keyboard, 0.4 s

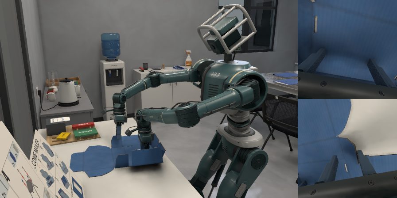R -179 579 1369, -5 98 -21, -21 20 96, 45. L -32 620 1227, 0 100 0, -21 0 98, 100. Base. Camera 635, 0 26 97, 100 2 0

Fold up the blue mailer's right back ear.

R> d10 r10 s43 i4 j1 x1
